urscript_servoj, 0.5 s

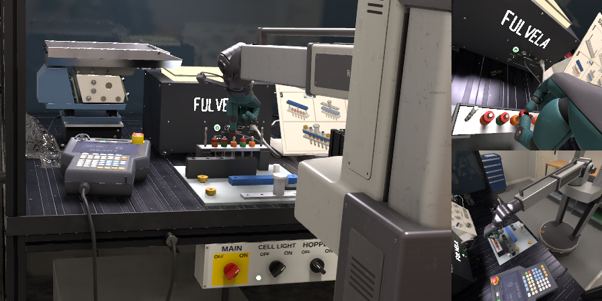R joints -8 85 278 -26 -57 47, 899 67 102, 0 0 -100, 87 -50 0, 0, tips 18 36 105, 19 58 104, 7 32 71, -8 28 65, -17 31 56. Torso joints 673. Base. Camera -886 638 509, 93 -29 -23, -28 -96 6
servoj([-0.1447, 1.4779, 0.278, -0.4604, -0.9996, 0.8232])
rq_move(255)
set_thumb([0.018, 0.036, 0.105])
set_index([0.019, 0.058, 0.104])
set_middle([0.007, 0.032, 0.071])
set_ring([-0.008, 0.028, 0.065])
set_little([-0.017, 0.031, 0.056])
set_torso([0.673])
set_base([0.000, 0.000, 0.0000])

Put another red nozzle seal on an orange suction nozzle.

servoj([-0.1442, 1.4620, 0.278, -0.4648, -0.9855, 0.8310])
rq_move(254)
set_thumb([0.017, 0.041, 0.101])
set_index([0.020, 0.051, 0.100])
set_middle([0.007, 0.033, 0.070])
set_ring([-0.008, 0.029, 0.064])
set_little([-0.016, 0.031, 0.057])
set_base([0.000, 0.000, -0.0002])
